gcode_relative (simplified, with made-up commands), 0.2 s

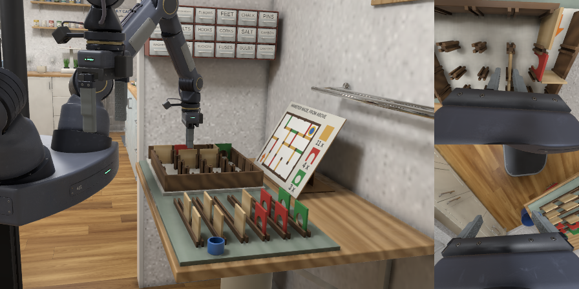R 321 -229 1124, 0 0 -100, 0 100 0, 110. L 253 568 902, 0 0 -100, -42 91 0, 27. Base. Camera 676 -943 1265, -20 95 -22, 98 22 4

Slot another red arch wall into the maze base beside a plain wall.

T2 G91 G1 X26.1 Y-27.3 Z6.8 A0.0 B-0.1 C-7.1 S26.7
